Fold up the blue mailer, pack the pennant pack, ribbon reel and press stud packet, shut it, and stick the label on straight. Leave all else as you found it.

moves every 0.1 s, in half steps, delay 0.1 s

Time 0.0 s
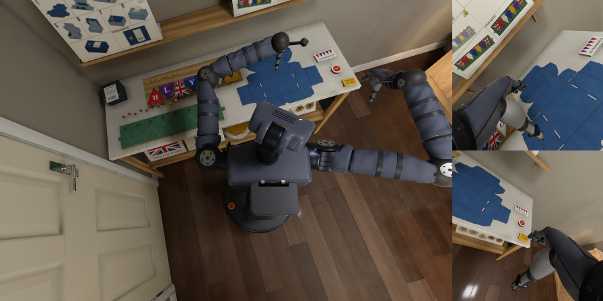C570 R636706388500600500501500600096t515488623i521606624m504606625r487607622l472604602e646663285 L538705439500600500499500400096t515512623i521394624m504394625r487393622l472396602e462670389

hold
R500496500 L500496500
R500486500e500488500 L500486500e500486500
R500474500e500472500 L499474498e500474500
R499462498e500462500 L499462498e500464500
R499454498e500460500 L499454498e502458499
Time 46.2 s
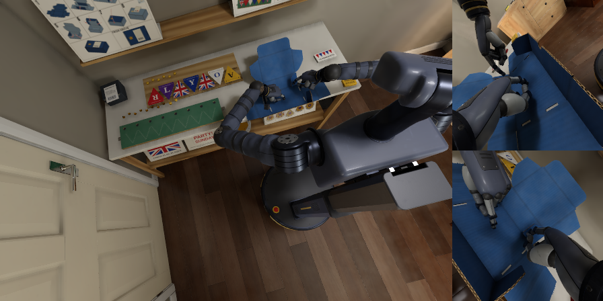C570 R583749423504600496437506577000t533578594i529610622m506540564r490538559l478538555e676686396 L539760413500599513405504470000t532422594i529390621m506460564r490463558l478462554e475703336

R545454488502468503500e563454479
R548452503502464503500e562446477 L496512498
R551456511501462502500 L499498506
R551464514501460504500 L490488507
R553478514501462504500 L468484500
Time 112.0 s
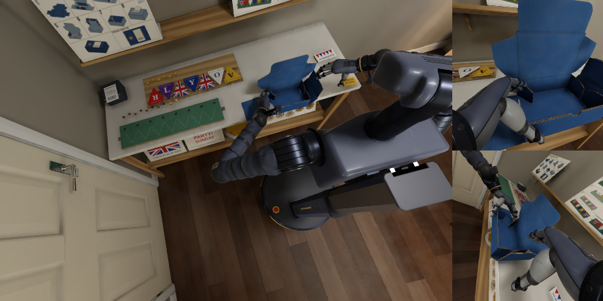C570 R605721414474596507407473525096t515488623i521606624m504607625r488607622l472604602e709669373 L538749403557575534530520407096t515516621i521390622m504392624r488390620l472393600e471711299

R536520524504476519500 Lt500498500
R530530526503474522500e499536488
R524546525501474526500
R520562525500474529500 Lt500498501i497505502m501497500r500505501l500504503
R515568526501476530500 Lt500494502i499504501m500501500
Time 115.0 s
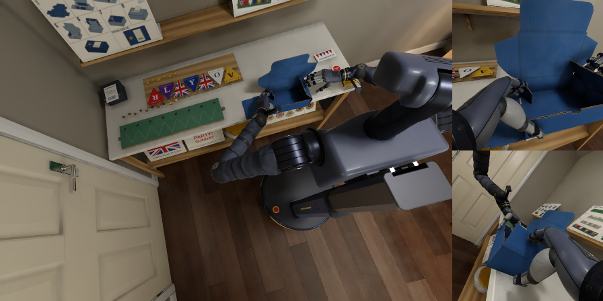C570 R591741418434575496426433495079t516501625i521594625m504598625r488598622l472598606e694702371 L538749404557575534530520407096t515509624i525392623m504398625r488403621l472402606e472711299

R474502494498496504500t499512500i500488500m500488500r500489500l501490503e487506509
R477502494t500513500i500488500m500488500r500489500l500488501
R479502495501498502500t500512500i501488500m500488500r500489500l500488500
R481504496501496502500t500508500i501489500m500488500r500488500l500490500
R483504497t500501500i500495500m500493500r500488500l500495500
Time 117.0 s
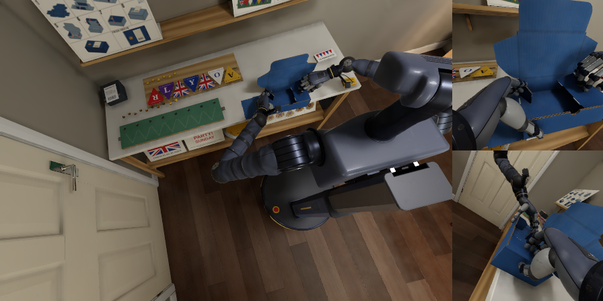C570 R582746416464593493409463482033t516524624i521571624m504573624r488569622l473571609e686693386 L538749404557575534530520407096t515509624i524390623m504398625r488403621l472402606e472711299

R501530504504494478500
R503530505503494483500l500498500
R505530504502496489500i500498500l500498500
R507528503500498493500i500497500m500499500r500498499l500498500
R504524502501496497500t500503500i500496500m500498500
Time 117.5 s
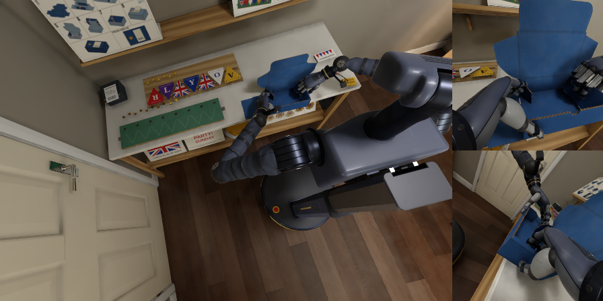C570 R582753416479598495405478476028t516527623i521570625m504571624r488568622l472569609e681691391 L538749404557575534530520407096t515510624i524390623m504398625r488403621l472402606e472711298

R501520502t500504500i500496500l500499500
R501512502t499495502i500501501m500500501r500504500l500504500
Rt499493502i500502501r500505501
Ri500502500
Rt500498500r500501500
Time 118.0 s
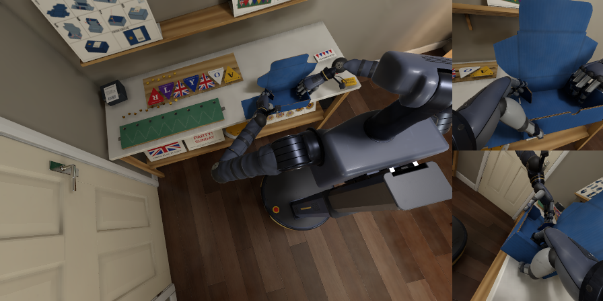C570 R583756416479598495406479474032t515524625i521571626m504570625r488571622l472572609e680693390 L538749404557575534530520407096t515510624i524390623m504398625r488403621l472402606e472711299

L501500502500500500500
hold
L501504502
R500500500i500499500 L498506501
hold
Ri500498500 L498508501496500501500
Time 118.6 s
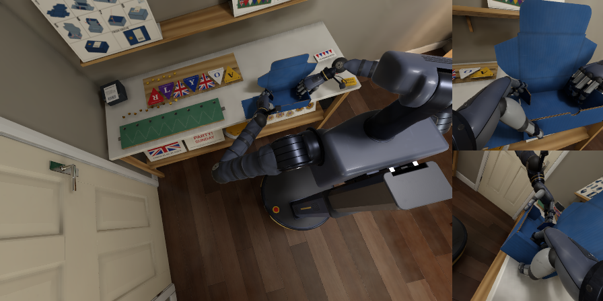C570 R583756416480598495406479474033t515523624i521572625m504571625r488571621l472572609e680692390 L538749404557574536530521407096t515510624i522394624m504398625r488403621l472402606e472712298

R498502501 L499512498493500500500
L499516498491500501500
R499502503i500498500 L499516498i498504501
L499514498493500500500
hold
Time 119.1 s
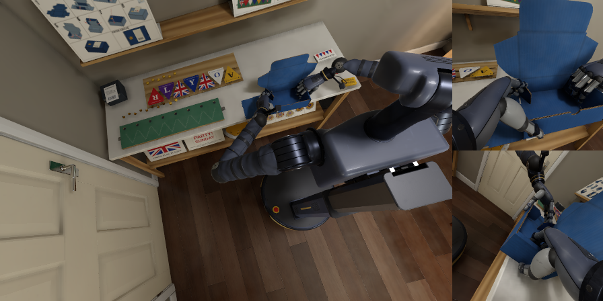C570 R583756417480598495406479474032t515523624i521571626m504571625r488571621l472572609e680693390 L538749404557575534530520407096t515509624i524393624m504398625r488403621l472402606e472711299

L498514501
R501502502499498498500t500505500m500495500r500495500l500495500
R501504502501496497500
R502504503501494497500t500505500m500500499r500495500l500495500
R505502504501494497500t500504500m500502500r500495500l500495500
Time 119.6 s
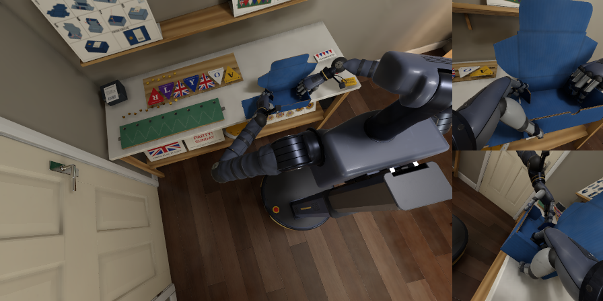C570 R583756417480598495406480473027t515527624i521570626m504568626r488567621l472569609e679692391 L538749403557575534530519407096t515509624i525397625m504398625r488403621l472402606e472711299

R504502502501494497500t500504500r500498500l500495500
R504502502501494497500t500504500r500501500l500494500
R504502502501494497500t500504500l500494500
R504504502501494497500t500504500
R504504502501494497500t500504500l501500500
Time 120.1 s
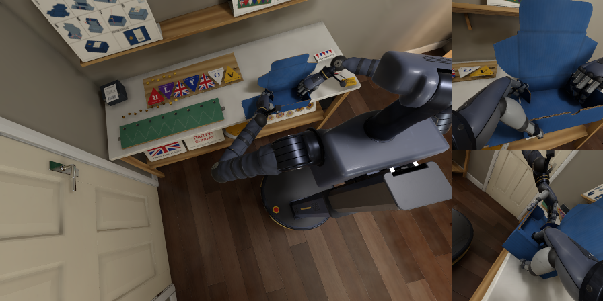C570 R584756417483598494407482467022t515533624i521570626m504570626r488566622l472561610e678692392 L538749403557575534530519407096t515509624i525397625m504398625r488403621l472402606e472711299

R505502504501494497500t500504500
R504502502499494498500t500504500
R502500503498496504500t500504500
R502500503497498507500t500504500
R501498502497500507500t500509497i500493499m500497499r500498500l500504499
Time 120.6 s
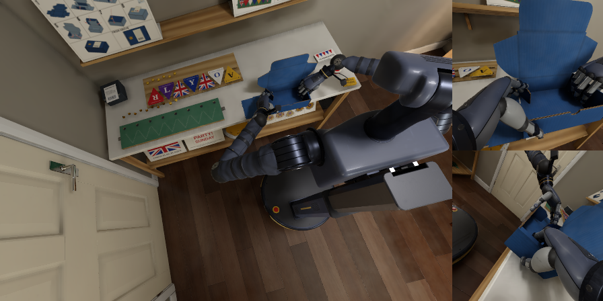C570 R585756417484598493409483462018t515538625i521571626m504570626r488567622l472561610e677692392 L538749403557575534530519407096t515509624i525397625m504398625r488403621l472402606e472711299

R501498502496500508500t502523489i500484496m500492497r500497499
R501498502497500509500t505535479i499477492m501489496r500495498
R498496501497500509500t505533480i499481493m501491497r500495498l501500500 Li497498499m501496499r500496500l500499500
Ri499480493m500494498l500499500 Lt500499500i497500500m501500500r500501500l500501501
Rr500498500
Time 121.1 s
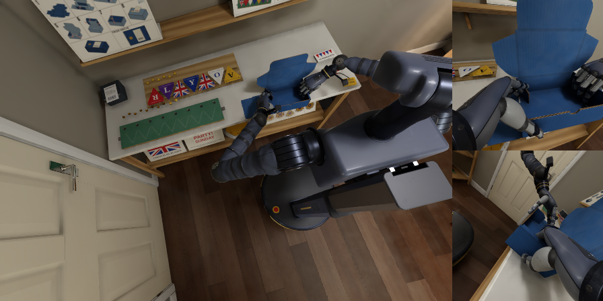C570 R585756417477597491410475463004t516545622i520565624m504563623r488562620l473565609e678694390 L538750404557575533530519407096t515509624i525398625m503399625r488402621l472402605e472711299

Rl500499500 Lt500506497i496494497m501493499r500489499l500491495
Ri500481493l500499500 Lt500504499i497497499m501496500r500492501l500493497
R498498501500500500500t504529483i500483494r500498500l500499500 Lt500506498i497494497m501491499r500492499l499491495
R499500498504500492500t503524487i500486495m501497499r500499500 Li496498498m501492499r500497499l500497498
R498504497508498483500t502521489i499488496m500498499 Li496497498m501492499l500497498
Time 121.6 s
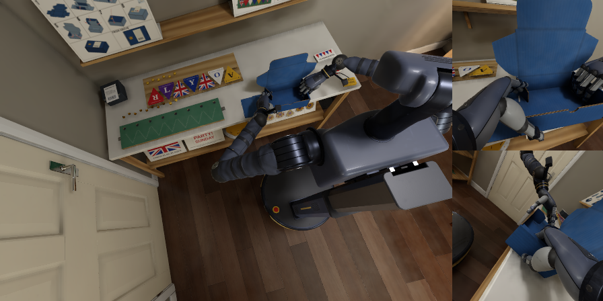C570 R585756418478597491410477463003t516545622i521565625m504562623r488560620l473563609e678694391 L538750403557575533530518406096t515513623i525393624m503394624r488393621l472395602e472711299

R496506498508498480500t501518491 Li495498498
R497510499508500480500t501516493i500488497 Li495498498m502494499
R497510499508500483500t501514494i500489497m500499500 Li494498497
R497512499507500486500i500490497e487486513 Li494497497
R500516500505500487500t500513494e486490512 Li493496495m503497499
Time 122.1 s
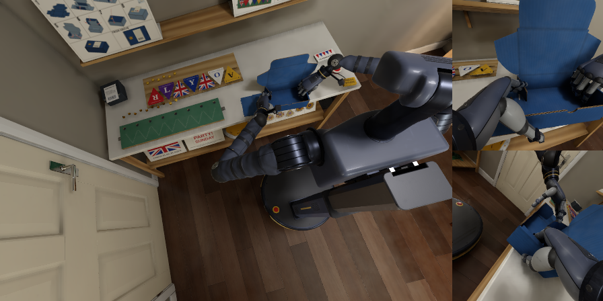C570 R585757417495600498408495462004t516545623i521565625m504562623r488560620l473563609e675690395 L538750403557575533530518406096t515515622i524390623m502389624r488391620l472393600e472711299

R500518500504500488500i500491498r500500501e487494509 Lm504498499
R500518500t499512495 Li493497498m505500499
Li493500500m505501500
R503516501501498497500t499511496r500502500 Li493501501m505502501
Li493502501m506503501
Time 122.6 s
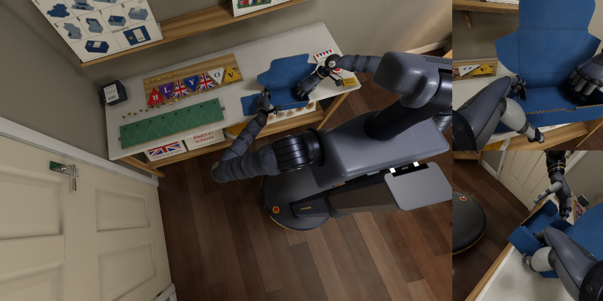C570 R585757417502600501407502462004t517545622i521566625m504563623r488560621l473563609e673687397 L538750403557575533530518406096t515515621i522387619m502386622r488391620l472393600e472711299

R502518499t499510496 Li493500500m506504501
R502520499501500494500r500499500 Li493502501m506504501
R502524499502500492500t498510496 Li493505502m506505501
R502524499502498492500 Li493504502
R502526499502498492500t501514494i499492498m501500500 Li493504502m506505502
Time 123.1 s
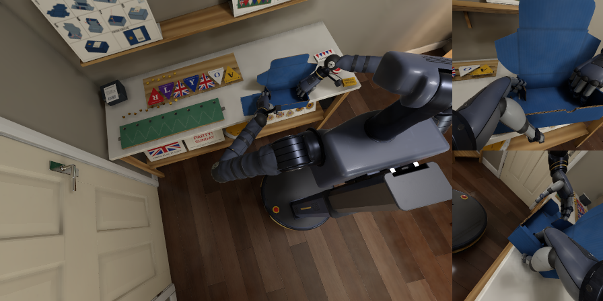C570 R585758417504600502408505462004t517544623i521565625m504563623r488561621l473563609e672687397 L538750403557575533530518406096t515515622i522389621m503388623r488391620l472393600e472711299

Li493504501m506505502
hold
Li492504500
Lm506505501
R506524501499500498500t500512495i500494499r500501500 Li492504501
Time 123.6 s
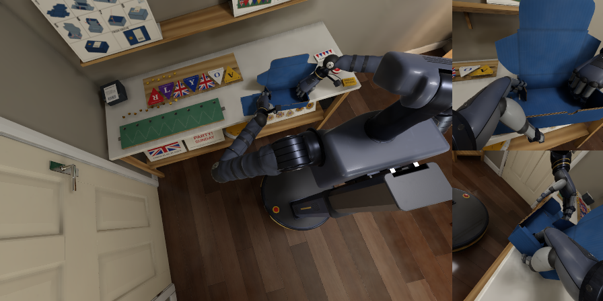C570 R584758417507600503408507462005t517544623i521565624m505563623r488560621l473563609e671687398 L538750403557575533530519407096t515515622i522390622m504390624r488391620l472393600e472711299

R507514503497500507500t500510496i500495499m499501501l500501500 Li492505501
R507506503493500514500t500507497i500496500m499502501 Lm506505501
R506496501491500518500t499505498i500496499
R506490501492500517500t499503499i500496499
R503492501496500512500m500501500 Li491504501
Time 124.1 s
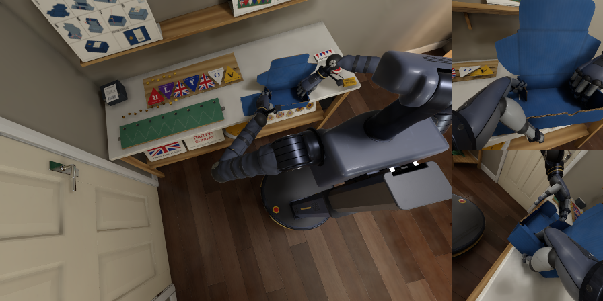C570 R585757417497600498408496462006t516544622i521566625m504564624r488561621l472564609e674689395 L538750404557575534530519407096t515515622i522391622m504391624r488391620l472393600e472711299

R501496502t500502500
hold
Rt500501499 Lm505503501
Rt500501499i500497499
R500498500498500501500t500501500i500499500 Li491504500
R503496501498500504500t500499500i500501500r500501500
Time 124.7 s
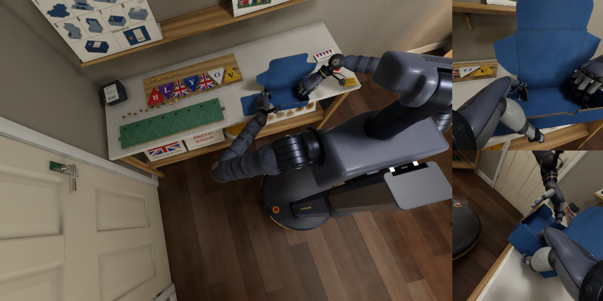C570 R585756417491600497408491462007t516544622i521567625m504565624r488561621l472564609e676690394 L538750404557575534530519407096t515515622i522391623m504391624r488391620l472393600e472711299

R503496501497500507500m500498500 Lm505502501
R501496502497500507500m500496500 Li490505500
R501496502496500505500
R501496502498500504500
R501498502499500503500t500501500i500499500m500497499
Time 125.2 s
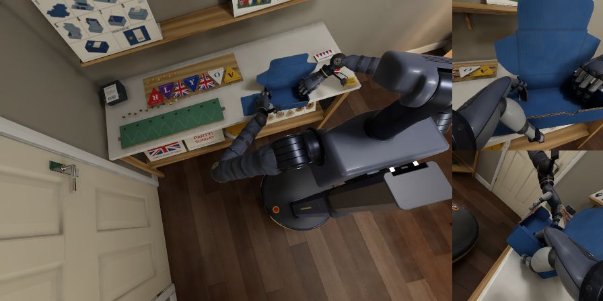C570 R585755417487599494408486462008t516543623i521569625m504564625r488562621l472564609e677691393 L538750404557575534530519407096t515515622i522391622m504392624r488391620l472393600e472711299

R500500500i500498500m500496499 Lm505501501
Rm500496498
hold
Rt499495502m501499500r500498500l500498500 Li489505501
Rt500510496i500492498m501496499
Rt503525487i500484495m501492497 Lm505500500
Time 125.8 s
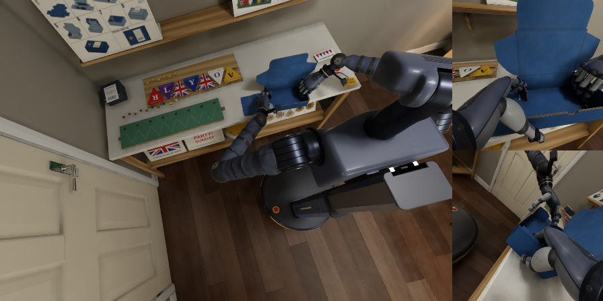C570 R585755417485599494409484462009t516541624i521567625m504563625r488561621l472563609e677691393 L538750404557575534530519407096t515515622i522391622m504391624r488391620l472393600e472711299

Rt505533479i500479492m500489495
Rt503527484i499482494m500490496
Rt502520489i499484495m500491496 L499510498
Rt502523487i499482494m501490496
Rt502518491i500485496m501492497
R500500500498500501500
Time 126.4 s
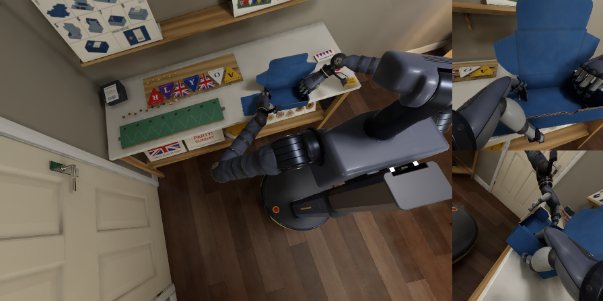C570 R585755417485599494409484463003t516546622i520566625m504562625r488560621l472562609e677691393 L538750404557575534530519407096t515515622i521391622m504391624r488391620l472393600e472711299

R501498502497500507500 Li489506501m506500501
R503498501495500511500i500485495
R504498502496500512500t501520490m500491497r500499500l500499500
R504498502495500511500t502524488i499483494m500490496
R502496503496500508500t503527484i499481493m501490495 Lm506499500
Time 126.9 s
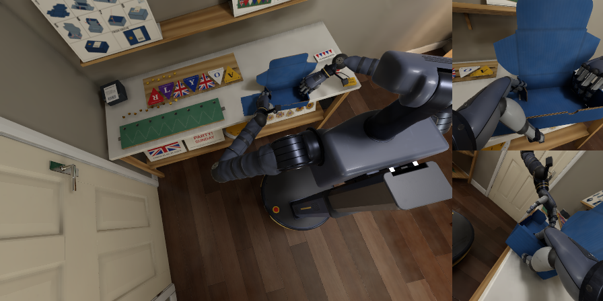C570 R585754417478597491410477463003t516545622i521565625m504561625r488560621l472562609e678693391 L538750404557575534530519407096t515515622i521391623m504392624r488391620l472393600e472711299

Rt504531481i499479492m501489495
R499496498499498503500i500480492
R499496498
R500498500t503529483i500481493m501490495 Lm506498500
R497504499502500496500t502525486i499483494m501491496
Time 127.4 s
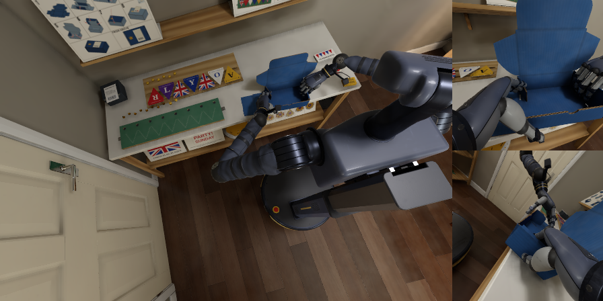C570 R585754417478597491410476463003t517545622i521565625m504561625r487560621l472561609e679693391 L538750404557575534530519407096t515515622i521391623m504391624r488391620l472393600e472711299

R497510499505500489500t501523488i499484495
R497512499505498487500t501521489i500485495m500492496e490484514
R496512501506498484500t500514494i500489497m500493497
R496512501508500483500t499511496i500491498m500495498
R497518499508500483500t499514494i499490497m500494498 Lm507498500
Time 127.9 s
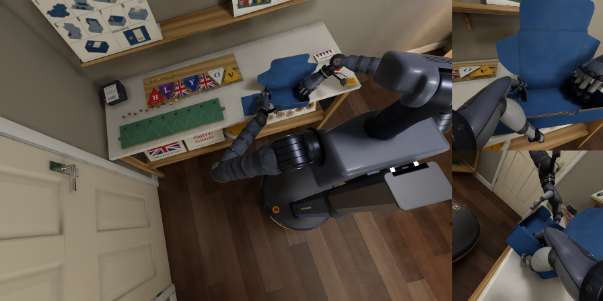C570 R585756417489599496408489462003t517544622i521565625m504561625r488559621l472561609e676690393 L538750403557575533530519406096t515515622i521391623m504391624r488391620l472393600e472711299

R497522499506500481500t499517492i500489497
R497526499506500481500t500519491i500488496m500494498 Li489506500
R498526501505500487500t501520490
R500524500t501520491i499489497 Lm507498500
hold
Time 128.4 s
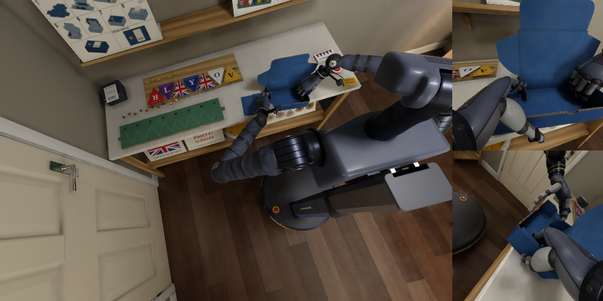C570 R585756417502600502408502462003t518544622i521564624m504560624r488559621l472561609e673687397 L538750403557575533530519406096t515515622i521391622m504390624r488391620l472393600e472711299

hold
R500528500500500493500
R500530500502500492500
R500532500502500492500 Lm508498499
R500532500502500492500
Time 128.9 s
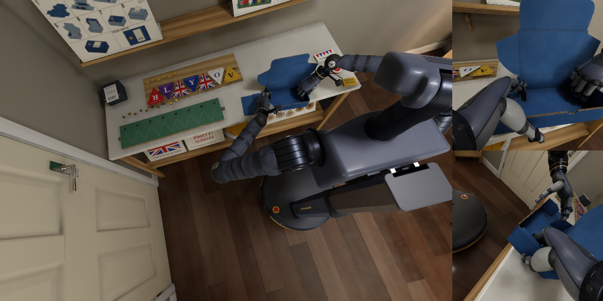C570 R585757417504600503408505462003t518544622i520564624m504560624r488559621l472561609e672686397 L538750403557575533530519407096t515515621i521391622m504390624r488391620l472393600e472711299

hold
Li488507501m508499500
hold
Li489507502
Rt499517492i500492497m500496499
R503516501496500505500t499513495i500494499m500497500
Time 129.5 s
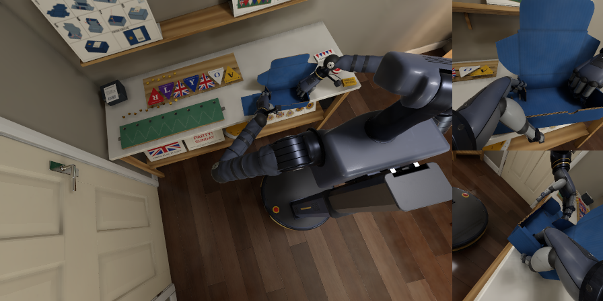C570 R585758417506600504408507462003t518544623i520563624m504559624r488559621l472561609e672686398 L538750403557575533530519407096t515515621i521391623m504390623r488391620l472393600e472711299

R506506501490500514500t498510496i500495499m500498500 Li489506501
R506498501489500520500t498508497i500496499 Li488505500m508499501
R504492502491500518500t498506498i500496499m501498499 Li488503500
R503492501495500511500t498503499i500497499m501498499
R501496502t498501500i500498499m500498499 Li488504499
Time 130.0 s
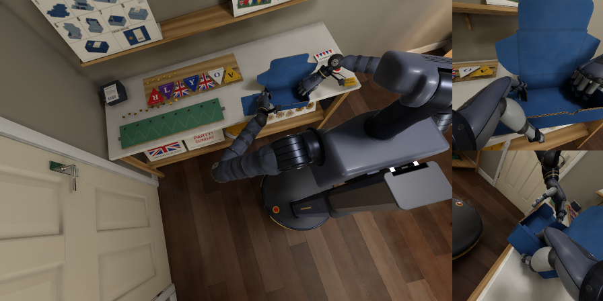C570 R585756417493600497408492462004t518544623i520565625m504561625r488559621l472561609e675689395 L538749403557575534530519407096t515515622i521392623m504391624r488391620l472393600e472711299

Rt498500500m500498499 Li488503499
Li489505499
hold
hold
R501500502499500503500t500501500i500499500m500499500 Lm508498500
